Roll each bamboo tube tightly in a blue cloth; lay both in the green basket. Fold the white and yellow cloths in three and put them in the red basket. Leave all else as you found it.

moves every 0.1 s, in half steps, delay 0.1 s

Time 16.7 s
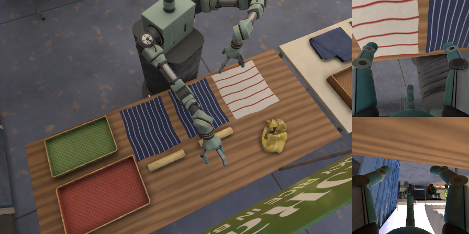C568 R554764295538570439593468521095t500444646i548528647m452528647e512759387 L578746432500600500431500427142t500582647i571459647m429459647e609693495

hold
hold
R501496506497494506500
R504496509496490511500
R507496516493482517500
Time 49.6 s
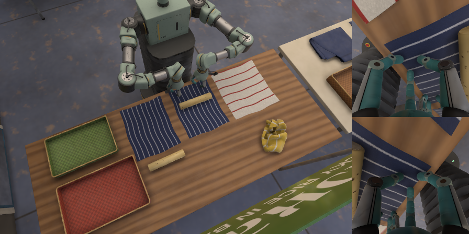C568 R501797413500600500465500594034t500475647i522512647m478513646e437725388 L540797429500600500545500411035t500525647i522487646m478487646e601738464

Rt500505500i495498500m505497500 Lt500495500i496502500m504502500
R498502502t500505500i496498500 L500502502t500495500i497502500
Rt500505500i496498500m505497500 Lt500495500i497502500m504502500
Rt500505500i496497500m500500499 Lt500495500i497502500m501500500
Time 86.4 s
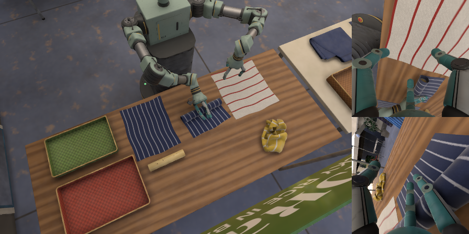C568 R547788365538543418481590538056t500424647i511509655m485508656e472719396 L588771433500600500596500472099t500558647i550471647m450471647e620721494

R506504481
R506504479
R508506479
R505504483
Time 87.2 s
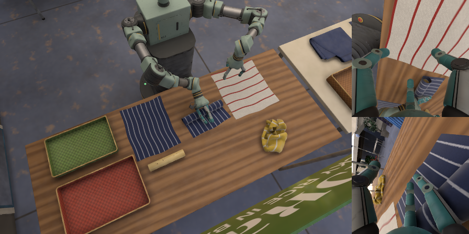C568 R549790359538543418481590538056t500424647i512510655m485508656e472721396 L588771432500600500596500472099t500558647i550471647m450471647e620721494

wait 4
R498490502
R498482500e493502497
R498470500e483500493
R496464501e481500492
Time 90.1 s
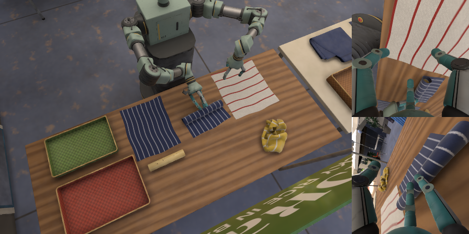C568 R540782380542542420480591537057t500424647i512512655m485508656e466719394 L588771433500600500596500472099t500558647i550471647m450471647e620721495

hold
hold
hold
hold
R498500502
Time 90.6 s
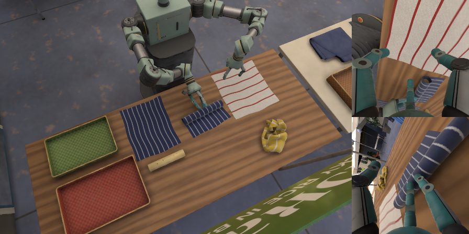C568 R540784381543543420480590537057t500424647i512512655m485508656e467721394 L588771433500600500596500472099t500558647i550471647m450471647e620721495

hold
R498502502
R498504502
R498504502
R498504502
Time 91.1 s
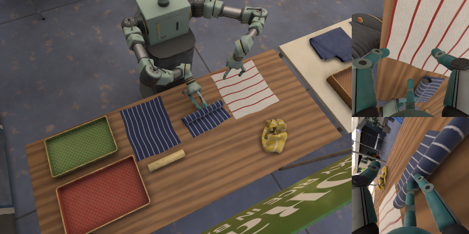C568 R540785381543543420480590537057t500424647i512512655m485508656e467721394 L588771432500600500596500472099t500558647i550471647m450471647e620721495

hold
hold
hold
R498498500
R501498494
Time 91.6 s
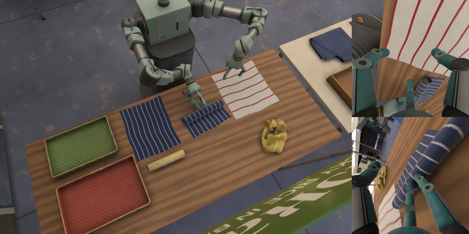C568 R540786381543543420480591537057t500424647i512512655m485508656e467722394 L588771433500600500596500472099t500558647i550471647m450471647e620721495

R505496487498500498500
R508496481
R510498480
R510498478
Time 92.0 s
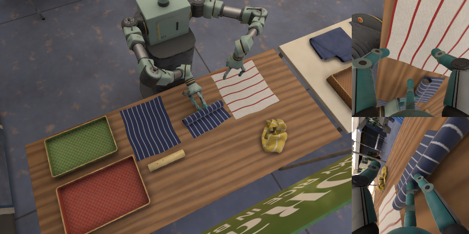C568 R540785380543542420480591537057t500424647i512511655m485508656e467722394 L588771433500600500596500472099t500558647i550471647m450471647e620721495

R510500478
R510500478
R510502478
R510502478
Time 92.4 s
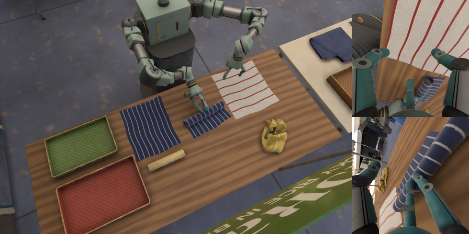C568 R542785376543541420481591536055t500424647i512508655m485507655e467721394 L588771433500600500596500472099t500558647i550471647m450471647e620721495

R511502476
R511504476502500500500
R511504476
R508504477
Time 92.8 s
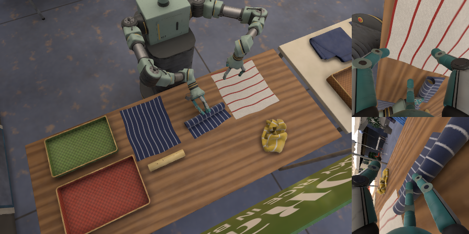C568 R545785372543541420481591536054t500424647i512507655m485505655e467721394 L588771433500600500596500472099t500558647i550471647m450471647e620721494

R508504477
R508504477
R510504478
R510506478
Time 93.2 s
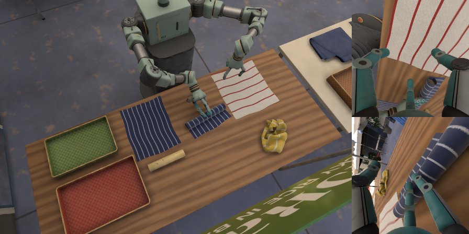C568 R547785368543541420481591537054t500424647i511506654m485506655e467721394 L587771433500600500596500472099t500558647i550471647m450471647e620721494

R510506478
R508506477
R508506479
R508504479
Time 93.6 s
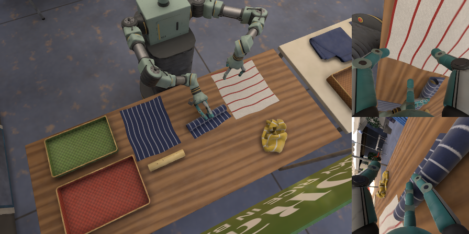C568 R548786365543541420481591537054t500424647i511506654m485506655e468721394 L588771433500600500596500472099t500558647i550471647m450471647e620721494

R508504479
R510506478
R510506478
R508506477
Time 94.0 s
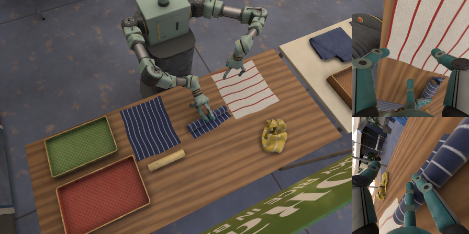C568 R550786361543542420481591537054t500424647i511507654m485507655e468722394 L587771433500600500596500472099t500558647i550471647m450471647e620721494

R508506479
R508506479
R508506479
R508506477
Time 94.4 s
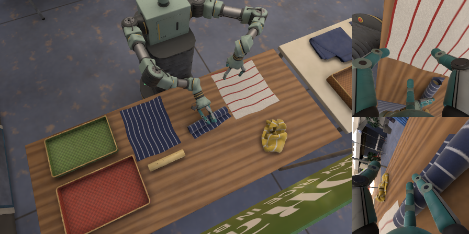C568 R553786357543542420481591537054t500424647i511507654m485507655e469722395 L588771433500600500596500472099t500558647i550471647m450471647e620721494

R508504477
R508504477
R508504477
R510506478
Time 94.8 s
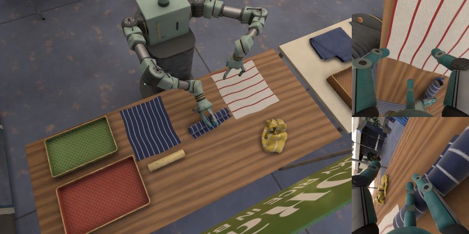C568 R555787353543542420480591537054t500424647i511507654m485507656e470723395 L588771433500600500596500472099t500558647i550471647m450471647e620721495

R510504480
R510504478
R508504477
R508504477
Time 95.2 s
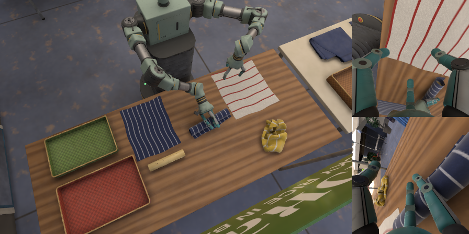C568 R557787350543542420480591537055t500424647i511508655m485508656e472724396 L587771433500600500596500472099t500558647i550471647m450471647e620721494

R508506479
R510506480
R510504480
R510504478
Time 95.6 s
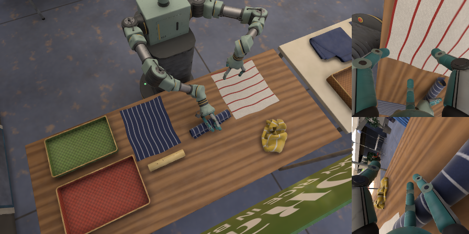C568 R558788346543542420480591537055t500424647i511509655m485508656e473725396 L588771433500600500596500472099t500558647i550471647m450471647e620721494

R510504478
R510504478
R508504479
R508504479
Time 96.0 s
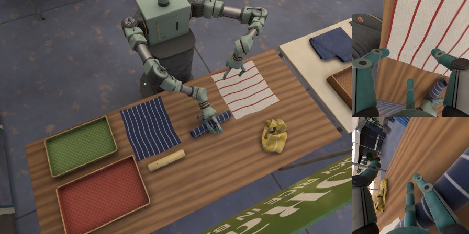C568 R561789342543542420480591537056t500424647i511509655m485508656e475727397 L588771433500600500596500472099t500558647i550471647m450471647e620721494

R508504477
R510506478
R510506480
R507504485
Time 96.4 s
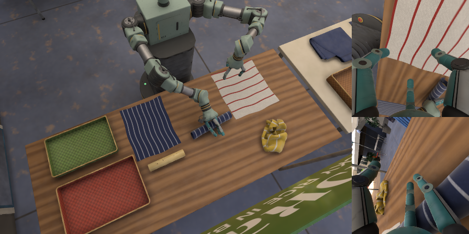C568 R562789339543542420480591537056t500424647i512510655m485508656e477728398 L588771433500600500596500472099t500558647i550471647m450471647e620721495

hold
hold
hold
hold
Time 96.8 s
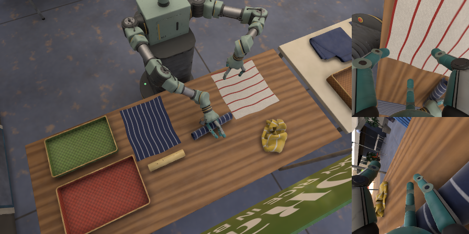C568 R564789336543542420480591537056t500424647i512510655m485508656e479729399 L588771433500600500596500472099t500558647i550471647m450471647e620721494

R498490502
R498484500e498508498
R498470498500500500500e489502496
R496460497504502501500
R494450501509502506500
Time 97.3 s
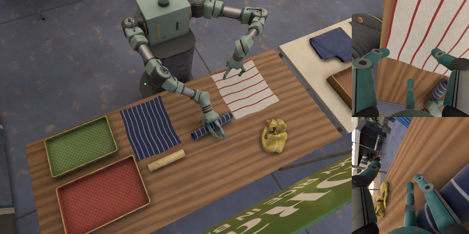C568 R564788336543542420480591537057t500424647i512512655m485508656e478729399 L588771432500600500596500472099t500558647i550471647m450471647e620721495

R489448502515504509500
R489460502
R491476502509502506500
hold
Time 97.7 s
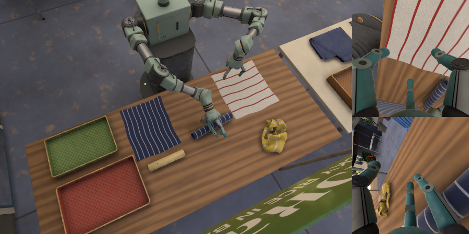C568 R563781336540548422478588543057t500424647i512512655m485508656e477723398 L588771433500600500596500472099t500558647i550471647m450471647e620721495

hold
hold
hold
R487490502504500503500t500519507
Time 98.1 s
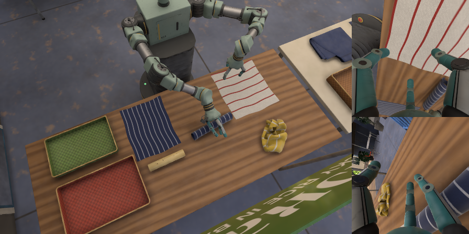C568 R563780336539550423477586545057t500424647i512512655m485508656e477722398 L588771432500600500596500472099t500558647i550471647m450471647e620721495

R475482503509502504500t500549509
R459472502517502507500t500574501
R448468504524502511500t500584481
R438462503528504513500t500559478
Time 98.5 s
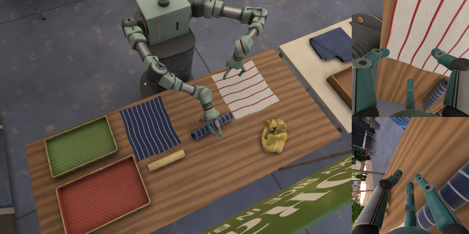C568 R559778336537555425475583549017t500484655i512512655m485508656e474719397 L588771432500600500596500472099t500558647i550471647m450471647e620721495

R433462501532504514500t500534480
R429464501532504514500t500512491
R427466500534504515500t500506495
R425470498534504515500
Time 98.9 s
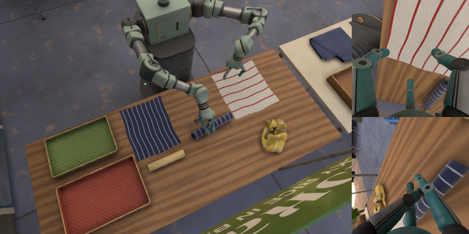C568 R549773336531569435470572562027t500531632i512512655m485508656e467711395 L588771433500600500596500472099t500558647i550471647m450471647e620721495

R425474496534504515500t500502498
R424478494534502515500
R424484494534502515500
R422490491530502514500e473500493
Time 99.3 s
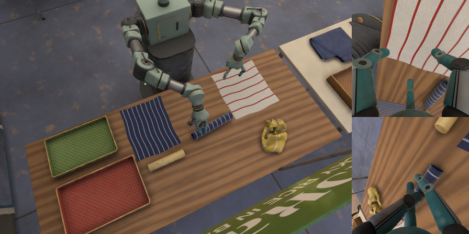C568 R537770336524582448466557575029t500534630i512512655m485508656e460706394 L588771432500600500596500472099t500558647i550471647m450471647e620721495

R420494491526502513500e471502492
R419496489524500511500e469502492
R417498486522500510500
R414498484522500510500
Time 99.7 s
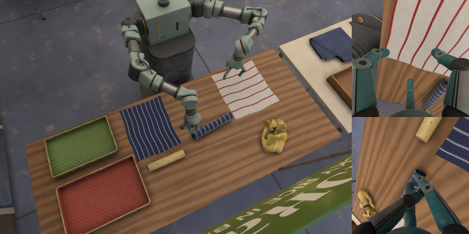C568 R525770334518590460463543582029t500534630i512512655m485508656e454705393 L588771432500600500596500472099t500558647i550471647m450471647e620721495

R414500484522500510500
R418502482520500510500
R428502484519500508500
R439502486515500507500
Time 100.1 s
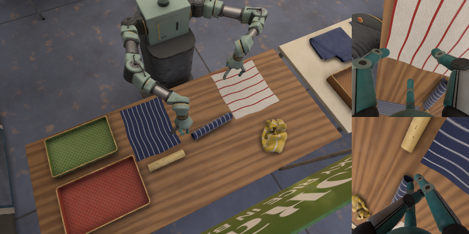C568 R512770331513595471461531587029t500534630i512512655m485508656e448706391 L587771432500600500596500472099t500558647i550471647m450471647e620721495

R451502491513500505500
hold
R482500499
hold
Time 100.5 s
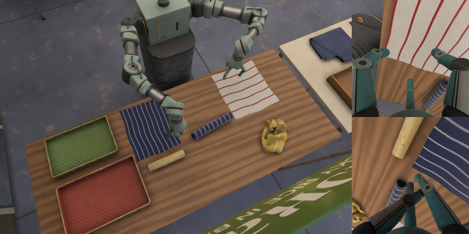C568 R505771330511597478460524588029t500534630i512512655m485508656e446708390 L587771432500600500596500472099t500558647i550471647m450471647e620721495

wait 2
B500499500
B504492500
B511479499
B519464499
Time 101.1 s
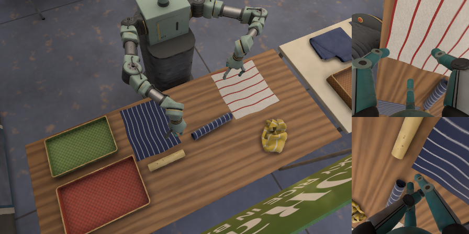C568 R504771330510597478460524589029t500534630i512512655m485508656e445709390 L587771432500600500596500472099t500558647i550471647m450471647e619721494

B524454498
B527449498
B526451498
B521460498
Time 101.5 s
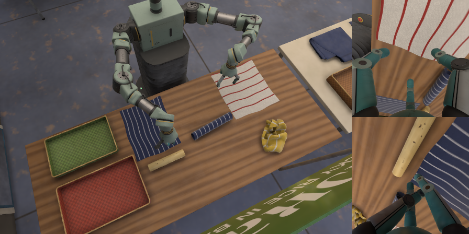C568 R494771316510597478461524589029t500534630i512512655m485508656e433709375 L577771419500600500596500472099t500558647i550471647m450471647e608721478

B513474499
hold
hold
R504492509
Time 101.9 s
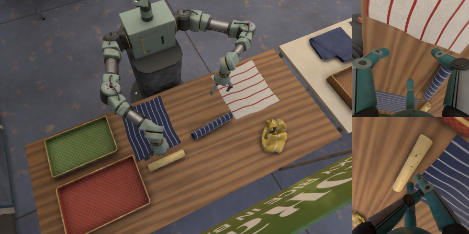C568 R482772303511597478461524589029t500534630i512512655m485508656e424708365 L566771405500600500596500472099t500558647i550471647m450471647e600721469

hold
hold
hold
hold
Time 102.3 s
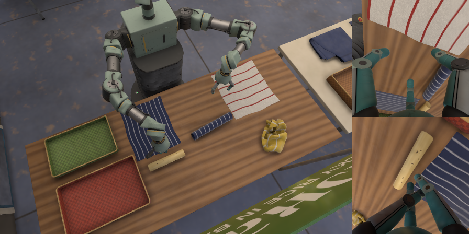C568 R484771305510597478461524589029t500534630i512512655m485508656e425709365 L567771407500600500596500472099t500558647i550471647m450471647e600721468

hold
hold
hold
hold
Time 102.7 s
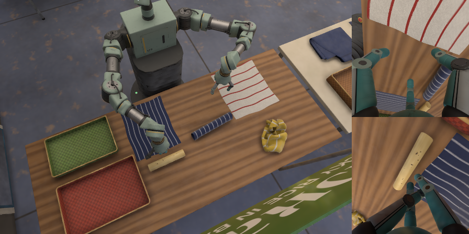C568 R483771304510597478461524589029t500534630i512512655m485508656e425709365 L567771406500600500596500472099t500558647i550471647m450471647e600721468

hold
Rt500498502i502501500m498501500
Rt500479515i513506502m488507502
Rt500448525i533516500m468518500
Rt500420521i547523495m454527494
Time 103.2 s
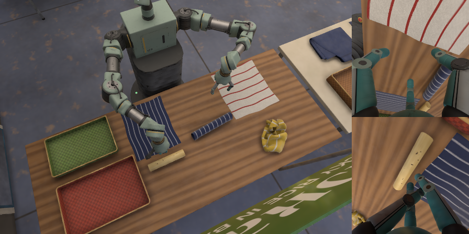C568 R483771304510597478461524589030t500528635i515514656m483510656e425709365 L567771406500600500596500472099t500558647i550471647m450471647e600721468

Rt500411503i543521491m457525490
Rt500439494i531516490m470518490
Rt500466490
Rt500486495
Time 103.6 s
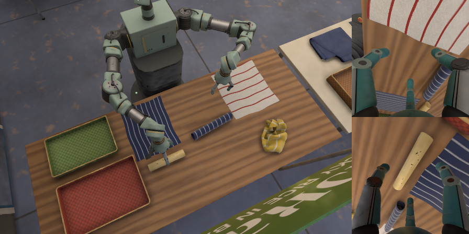C568 R483771304510597478461524589128t500432652i563537650m435537650e425709365 L567771406500600500596500472099t500558647i550471647m450471647e600721468

hold
Rt500506499i496497499m504498499
R498502502t500513500i490494500m510494500
R500508502t500512500i490494500m510494500
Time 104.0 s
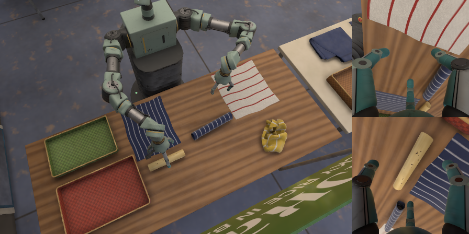C568 R483771304510597478461524589139t500423647i567539647m432539647e425709365 L567771406500600500596500472099t500558647i550471647m450471647e600721468

R500514502502500500500t500509500i490494500m510494500
R502520502i490494500m509495500
R502524500504500503500t500504500i490494500m510494500
R502526500t500505500i491495500m509495500
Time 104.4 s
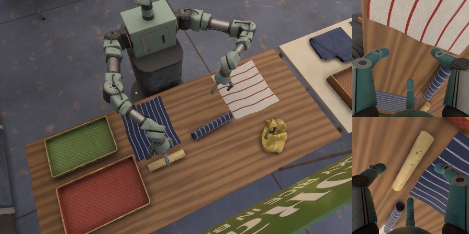C568 R484773304510597479461523589111t500435647i554531647m445532647e426710365 L567771406500600500596500472099t500558647i550471647m450471647e600721468

R502526498t500507500i496498500m504498500
R502526500502500500500t500508499i497498500m503498500
R502526500502498500500t500501500
R502526500504498501500t500503500i489493499m511494499
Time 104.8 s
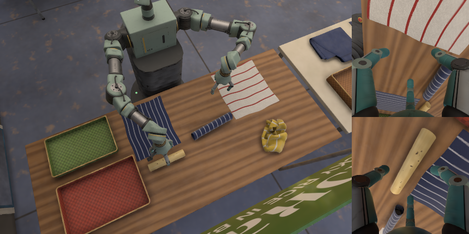C568 R484778304509598480461522589096t500443647i548528647m452528647e428713365 L567771406500600500596500472099t500558647i550471647m450471647e600721468

R502526498i499500500m501499500
R500528498504500503500t500505500i496498500m504497500
R500526498t500502499i504503500m496502500
R500526498i503502500m497502500
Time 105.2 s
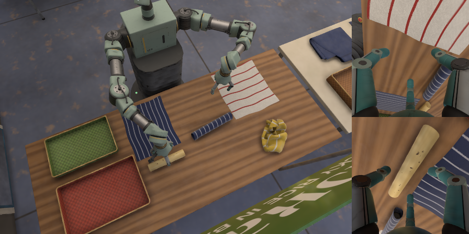C568 R485783303508598482460520589087t500446647i543525647m456525647e431717365 L567771406500600500596500472099t500558647i550471647m450471647e600721468

R500526500
R500526498
R500526500
R500528498
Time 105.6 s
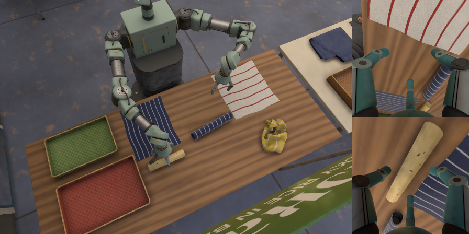C568 R485787302508598483460519590091t500446646i546527647m453527647e433720365 L567771406500600500596500472099t500558647i550471647m450471647e600721468

R500526498
R500526498
R498524498
R498520500
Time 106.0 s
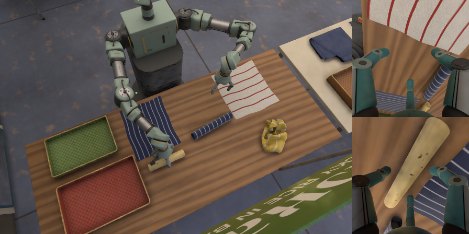C568 R486792302508598483460519590092t500446646i546527647m453527647e435724365 L567771406500600500596500472099t500558647i550471647m450471647e600721468

R498516500
R498512502
hold
hold
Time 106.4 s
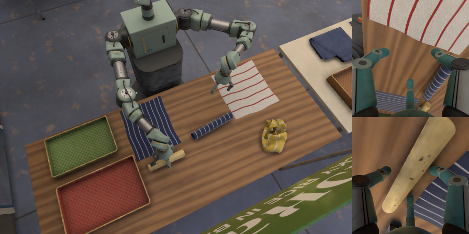C568 R486795301508598483460519590092t500446646i546527647m453527647e437726366 L567771406500600500596500472099t500558647i550471647m450471647e600721468

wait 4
R497496506
hold
hold
hold
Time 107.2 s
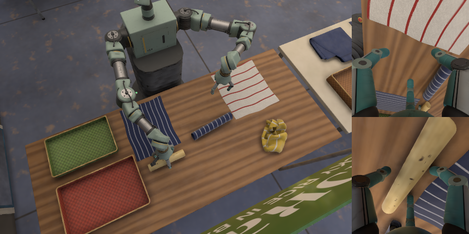C568 R486795301508598483460519590092t500446646i546527647m453527647e437727366 L567771406500600500596500472099t500558647i550471647m450471647e600721468

Rt500502501i499499500m501499500
Rt500511501i491495500m509495500
Rt500512500i490494500m510494500
Rt500512500i490494500m510494500
Rt500512500i490494500m511494500
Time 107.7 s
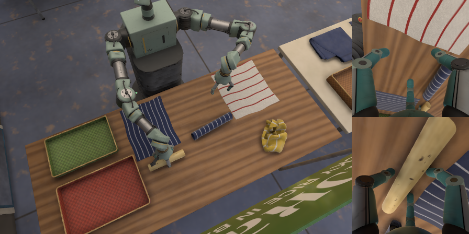C568 R486795301508598482460519590073t500456647i539522647m461522647e437726366 L567771406500600500596500472099t500558647i550471647m450471647e600721468

Rt500512500i490494500m511494500
Rt500505500i489494500m511494500
Rt500504498i496497498m503497498
Rt500509496i492494496m508494496
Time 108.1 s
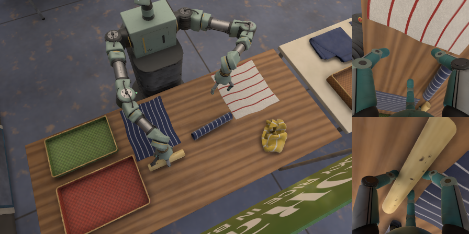C568 R486795301508598482460519590054t500463648i529519647m471519647e437726366 L567771406500600500596500472099t500558647i550471647m450471647e600721468

Rt500515495i488491494m513490494
Rm512491495
Rt500516496i489490496m511490496
Ri492491497
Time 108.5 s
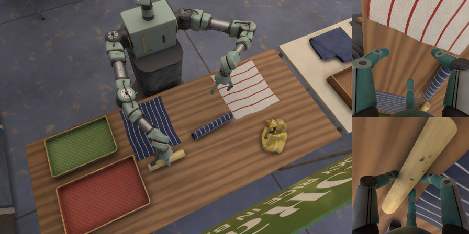C568 R486795301508598483460519590045t500464646i522517644m478518644e437726366 L567771406500600500596500472099t500558647i550471647m450471647e600721468

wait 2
R497484506
R497470507
R493460513e493472497
R490458520502500500500
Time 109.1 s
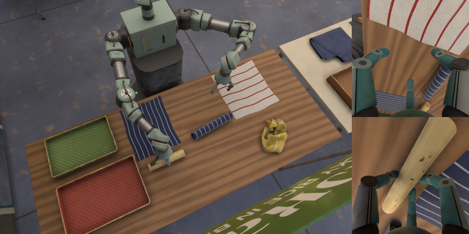C568 R486794301508598483460519590043t500464647i520517644m481517644e436726366 L567771406500600500596500472099t500558647i550471647m450471647e600721468

R482462531
R476466542504500501500
R469472555506500501500
R463474564506500501500
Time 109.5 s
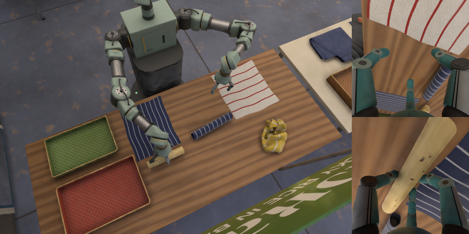C568 R484788305507598483460518590043t500464647i519517644m481517644e430719365 L567771406500600500596500472099t500558647i550471647m450471647e600721468

R460478574506500503500e431464497
R456480579506500503500e431462501
R454482583506500503500e434462504
R454486583508500501500e436466506
